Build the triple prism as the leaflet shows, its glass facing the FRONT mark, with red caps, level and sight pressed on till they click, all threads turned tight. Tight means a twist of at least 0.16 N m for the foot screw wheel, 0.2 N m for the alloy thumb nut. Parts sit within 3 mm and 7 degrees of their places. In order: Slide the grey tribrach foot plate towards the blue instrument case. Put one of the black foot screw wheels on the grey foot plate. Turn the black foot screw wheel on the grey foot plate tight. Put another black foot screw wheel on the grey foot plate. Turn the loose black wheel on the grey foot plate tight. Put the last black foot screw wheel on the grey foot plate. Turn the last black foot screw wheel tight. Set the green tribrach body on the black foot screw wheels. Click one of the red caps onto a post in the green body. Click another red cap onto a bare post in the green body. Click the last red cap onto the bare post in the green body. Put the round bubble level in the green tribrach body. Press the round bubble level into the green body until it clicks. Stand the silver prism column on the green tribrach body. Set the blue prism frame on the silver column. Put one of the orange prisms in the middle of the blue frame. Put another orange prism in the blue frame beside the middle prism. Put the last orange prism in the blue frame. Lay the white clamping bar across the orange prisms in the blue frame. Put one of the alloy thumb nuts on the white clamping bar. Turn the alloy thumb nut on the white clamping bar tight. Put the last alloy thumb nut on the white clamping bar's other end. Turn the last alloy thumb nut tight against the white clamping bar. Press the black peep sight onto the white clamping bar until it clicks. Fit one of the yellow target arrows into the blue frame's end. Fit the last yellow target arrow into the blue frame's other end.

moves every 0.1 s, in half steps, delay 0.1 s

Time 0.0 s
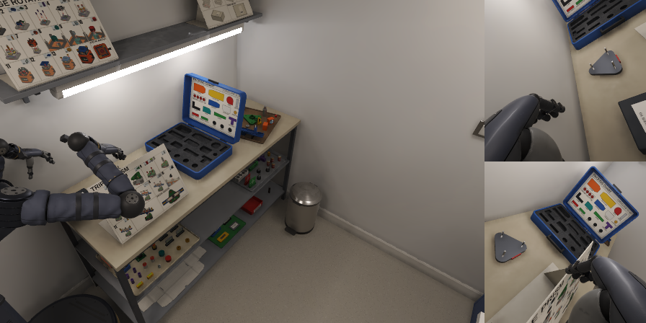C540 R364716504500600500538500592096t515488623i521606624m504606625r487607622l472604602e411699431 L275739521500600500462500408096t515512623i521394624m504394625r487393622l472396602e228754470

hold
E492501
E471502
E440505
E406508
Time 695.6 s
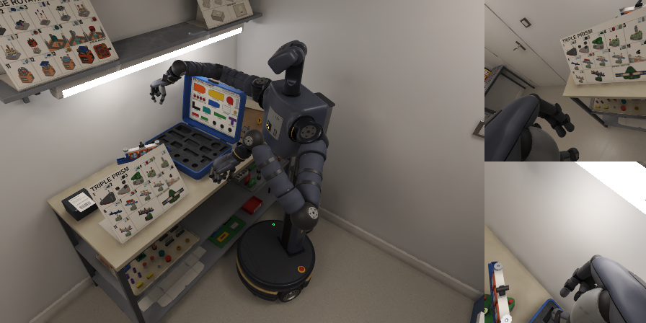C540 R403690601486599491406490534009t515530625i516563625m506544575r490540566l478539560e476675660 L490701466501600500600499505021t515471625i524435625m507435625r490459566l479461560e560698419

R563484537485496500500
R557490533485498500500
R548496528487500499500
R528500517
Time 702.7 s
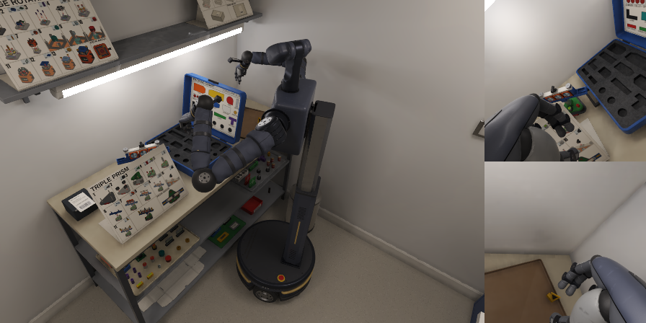C540 R504724733494600497479502598030t515525625i524571626m506569626r490540566l478539560e592675695 L452701544500600500577500437021t515471625i524435625m507435625r490459566l479461560e472698462

R518568564504518495500t501518494i499490497m500491496r500500498l501500498
R519570567504518497500t500504499i500497499m500497499r499500500l501500500
R521574568505518498500t501514496i499491498m500492498r500500498l501500498
R520576565505518498500t502519492i498489497m500490496r500500497l500500497
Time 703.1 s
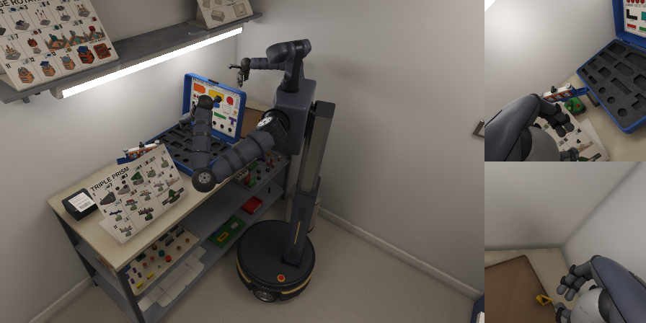C540 R508741749497600500493499600010t516537622i523562624m506561623r490540565l479539559e587680696 L452701544500600500577500437021t515471625i524435625m507435625r490459566l479461560e472698462

R520572556505518498500t499493503i500502502m500503502r500500501l500500501
R515568547507516499500t499486505i501506503r500500502l500500502
R511564537505514498500r500500502l500500502e467522500
R510562529505512498500r500500501l500500501
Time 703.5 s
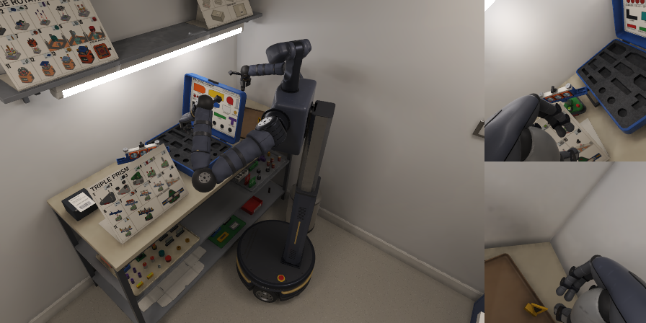C540 R512756760499600504505496600016t515532624i523563626m506564625r490540565l479539559e580686696 L452701544500600500577499437021t515471625i524435625m507435625r490459566l479461560e472698462

R507560523504510500500
R506564516503508499500
R502558510503506499500
R500548504503506499500
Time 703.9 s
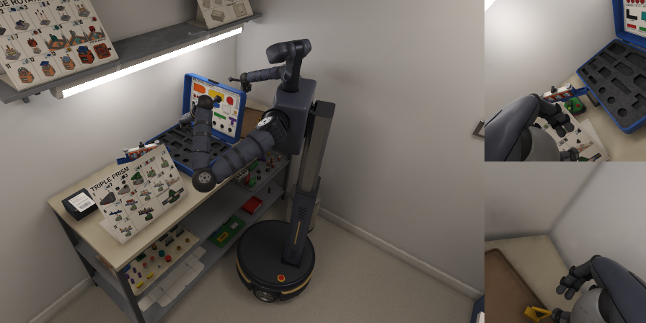C540 R513770764500600506511494599019t515530624i524564626m506564625r490540566l478539560e573692695 L452701544500600500577499437021t515471625i524435625m507435625r490459566l479461560e472698462

R499526502
hold
hold
R501500498
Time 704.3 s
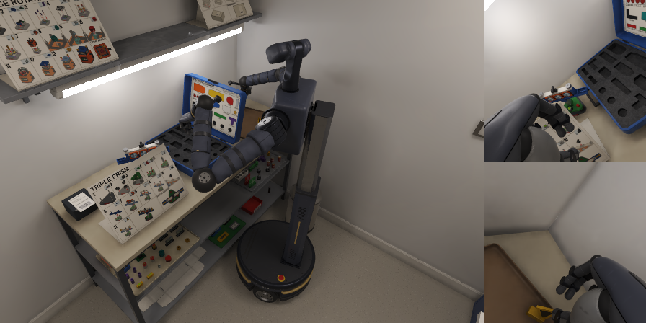C540 R513773764500600506513494599019t515530624i524564626m506564625r490540566l478539560e571694694 L452701544500600500577499437021t515471625i524435625m507435625r490459566l479461560e472698462

R501502498
R501514498
R499528497499500497500t500501500i500499500
R499538497t500505499i500497499m500498499r500500499l501500499
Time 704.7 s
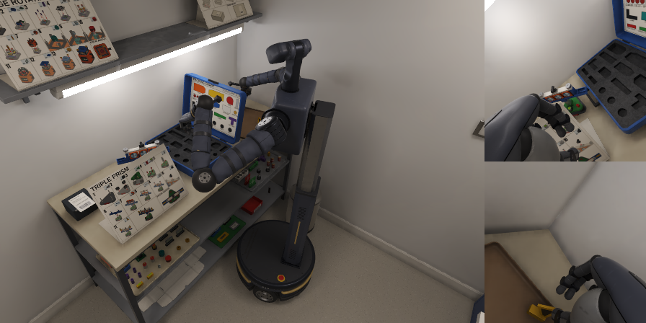C540 R513776764501600506513494599019t515530625i524564626m506564625r490540566l478539560e570695694 L452701544500600500577499437021t515471625i524435625m507435625r490459566l479461560e472698462

R501544498t500502500i500498500m500497500r500500501l501500500
R501542498t500505499i500497499m500497499r500500499l500500499
R500534500t500502500i500498500m500498500r500500501l500500501
R500518500t499503500i500495500m500496500
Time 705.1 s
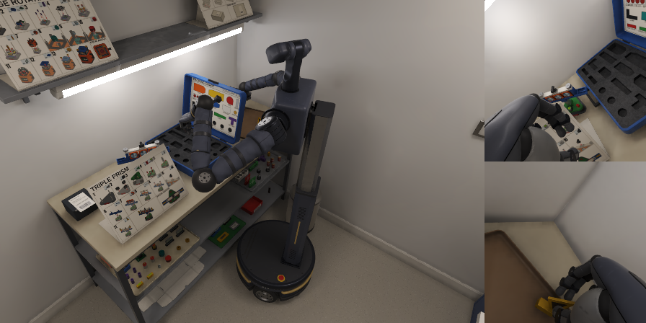C540 R513785764501600506513494599011t516535624i524560625m506561625r490540566l479539559e566700692 L452701544500600500577499437021t515471625i524435625m507435625r490459566l479461560e472698462

Rt499502501
Rt500503500i500496500m500496500
Rt500504500i500495500m500495500l500500499
R500500500t500505500i500495500
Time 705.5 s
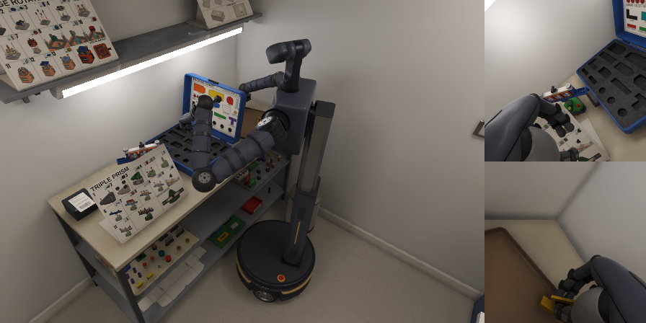C540 R513785764502600506513494599004t515538624i524555625m506556625r490540567l479539560e566701692 L452701544500600500577499437021t515471625i524435625m507435625r490459566l479461560e472698462

Ri500495500m500495500
Rt500503499i500498499m500499499r500500499
Rt501508497i499496498m500497498r500500498l501500499
Rt502514494i498494497m500495497r500500497l501500497
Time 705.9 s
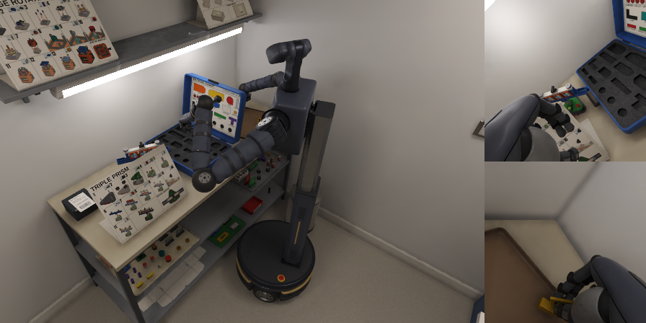C540 R513785764501600506513494599001t515538625i524553626m506555625r490540566l479539559e566701692 L452701544500600500577499437021t515471625i524435625m507435625r490459566l479461560e472698462

R500498500t502515494m500494497r500500497
R500482500501502498500i498493498m499493497r500500497l501500497
R496460498501504498500i498492497m499493497r500500497l501500498
R482436491502508496500r500500497l500500498e502468510
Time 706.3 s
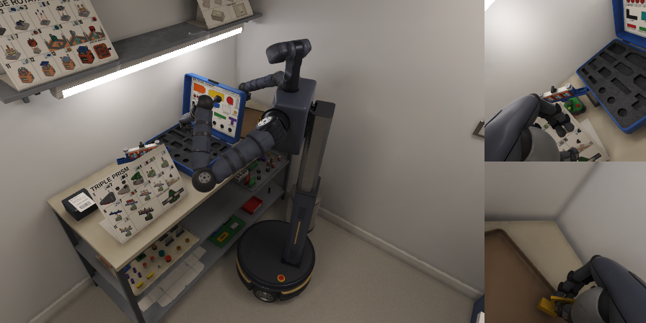C540 R513782764502600506514493599000t515540624i524553626m506554625r490540562l479539556e567699693 L452701544501600500577499437021t515471625i524435625m507435625r490459566l479461560e472698462

R466414483503512493500r500500497l500500498
R448400470503510493500
R434394462504506495500r500501497l500501498
R429394454504502500500
